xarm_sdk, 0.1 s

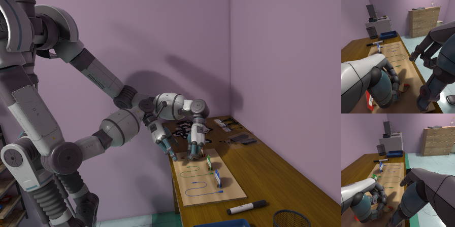R 548 52 57, 58 1 -81, -4 -100 -3, 82, tips 21 -12 152, 22 125 154, 9 55 93. L 608 60 8, -37 -9 -92, -27 96 1, 0, tips 21 -50 132, 28 -65 137, 9 -56 79. Base. Camera 622 -949 535, -8 96 -28, 99 6 -8
right.set_servo_cartesian([547.6, 51.8, 56.6, -177.5, -35.4, -3.7])
right.set_gripper_position(583)
right.move_thumb(21.4, -12.1, 152.3)
right.move_index(21.8, 125.1, 154.2)
right.move_middle(8.7, 54.7, 92.9)
left.set_servo_cartesian([607.9, 60.5, 7.6, 179.3, -22.4, -164.3])
left.set_gripper_position(0)
left.move_thumb(20.7, -49.6, 132.4)
left.move_index(27.7, -65.0, 136.5)
left.move_middle(8.8, -56.0, 78.6)
base.move(0.0, 0.0, 0.0)

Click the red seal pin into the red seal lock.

right.set_servo_cartesian([549.0, 52.3, 55.6, -177.8, -35.9, -3.0])
right.set_gripper_position(486)
right.move_thumb(21.4, -1.1, 153.3)
right.move_index(21.8, 115.1, 154.2)
right.move_middle(8.7, 54.7, 93.0)
left.set_servo_cartesian([607.3, 60.8, 5.7, 179.3, -22.5, -164.3])
left.move_thumb(27.8, -70.5, 119.5)
left.move_index(32.9, -43.0, 119.5)
left.move_middle(8.8, -55.3, 78.5)
base.move(0.0, -0.2, 0.0)
